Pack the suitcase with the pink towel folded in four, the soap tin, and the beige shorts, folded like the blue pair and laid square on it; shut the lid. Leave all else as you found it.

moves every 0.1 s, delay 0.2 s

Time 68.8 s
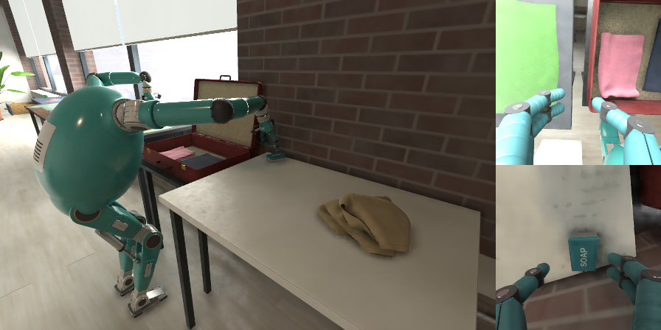C522 R531593544531594515457500590083t500449646i512549647m488550647e476537471 L346574635500600500573500431039t500528646i512473647m488473647e271520631

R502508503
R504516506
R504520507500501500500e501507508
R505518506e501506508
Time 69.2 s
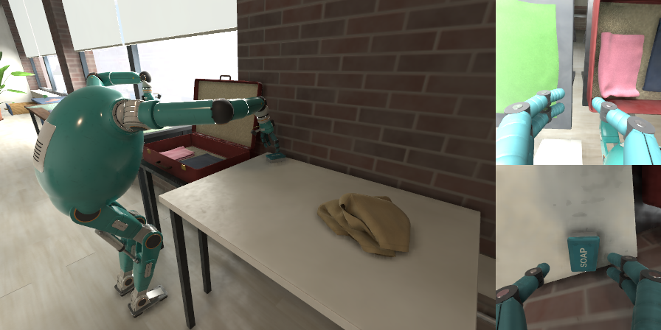C522 R532596545531594514457500590083t500449646i512549647m488550647e476539473 L346574635500600500573500431039t500528646i512473647m488473647e271520631

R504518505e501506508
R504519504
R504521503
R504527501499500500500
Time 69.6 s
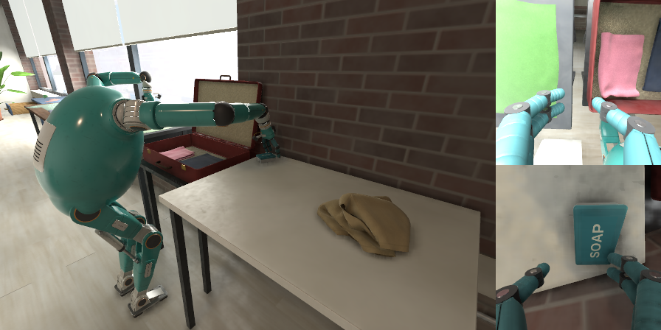C522 R534602548531594515458499591083t500449646i512549646m488550647e476541476 L346574635500600500573500431039t500528646i512473647m488473647e271519631

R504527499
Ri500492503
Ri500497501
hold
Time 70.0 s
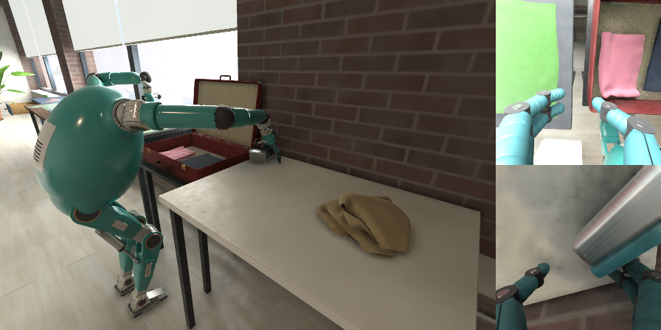C522 R536610548531594515458499591084t500449646i512551646m488550647e477545478 L347574635500600500573500431039t500528646i512473647m488473647e271520631

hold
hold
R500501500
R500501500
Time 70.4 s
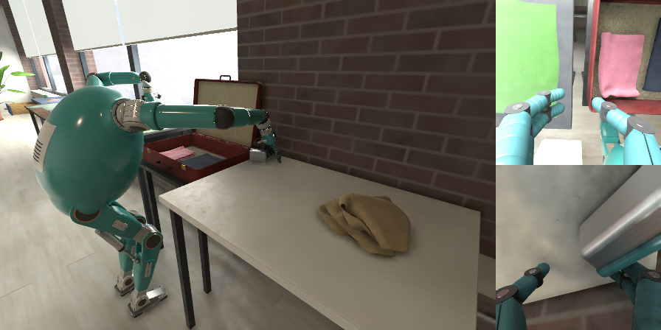C522 R535609548531594515458500591083t500449646i512550647m488550647e476545478 L346574635500600500573500431039t500528646i512473647m488473647e271519631

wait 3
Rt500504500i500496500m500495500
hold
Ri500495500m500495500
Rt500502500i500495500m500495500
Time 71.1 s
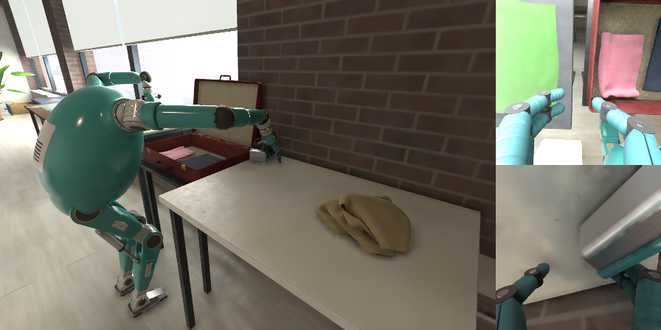C522 R535610548531594515458500591080t500451646i512548647m488548647e476545478 L346574635500600500573500431039t500528646i512473647m488473647e271519631

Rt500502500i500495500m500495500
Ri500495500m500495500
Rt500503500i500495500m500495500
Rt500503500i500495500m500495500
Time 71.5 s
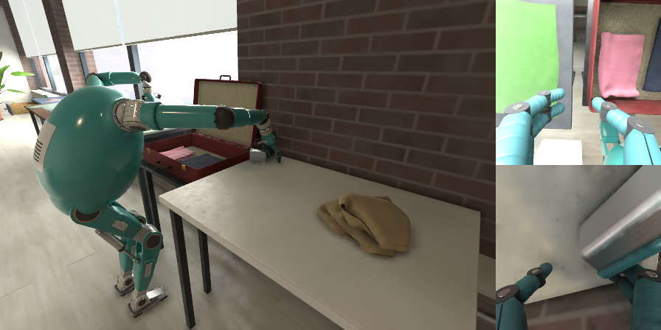C522 R535610548531594515458500591072t500454646i512543647m488542646e476545478 L346574635500600500573500431039t500528646i512473647m488473647e271519631

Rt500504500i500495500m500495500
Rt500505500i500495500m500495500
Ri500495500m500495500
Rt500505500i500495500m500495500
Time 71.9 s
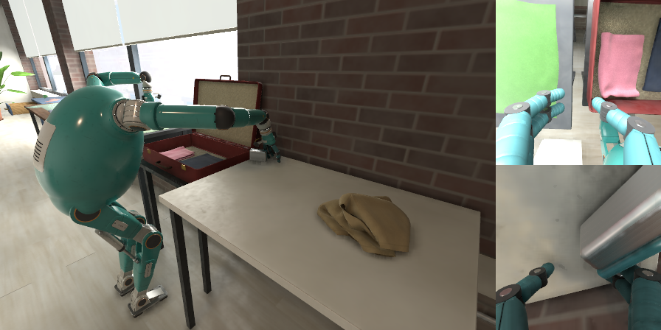C522 R535610548531594515458500591063t500457646i512538647m488537647e476545478 L346574635500600500573500431039t500528646i512473647m488473647e271519631

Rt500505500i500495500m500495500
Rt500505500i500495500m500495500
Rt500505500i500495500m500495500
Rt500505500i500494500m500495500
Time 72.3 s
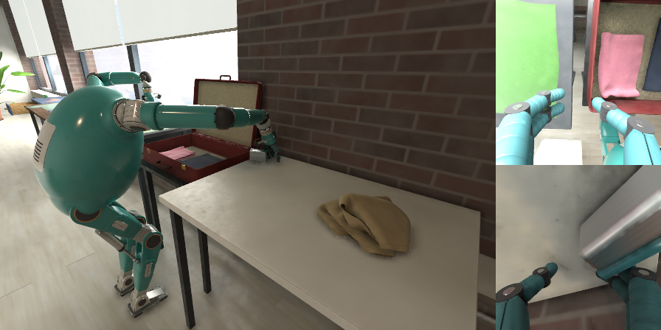C522 R535610548531594515458500591052t500463646i512532647m488532647e476545478 L346574635500600500573500431039t500528646i512473647m488473647e271519631

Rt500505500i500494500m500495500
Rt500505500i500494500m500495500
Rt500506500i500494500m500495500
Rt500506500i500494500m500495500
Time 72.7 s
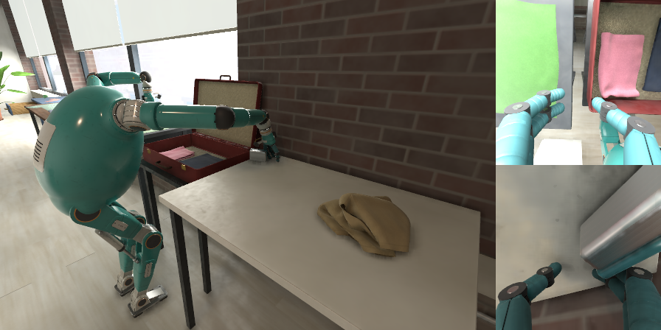C522 R535610548531594515458500591040t500468646i512526647m488526647e476545478 L346574635500600500573500431039t500528646i512473647m488473647e271519631

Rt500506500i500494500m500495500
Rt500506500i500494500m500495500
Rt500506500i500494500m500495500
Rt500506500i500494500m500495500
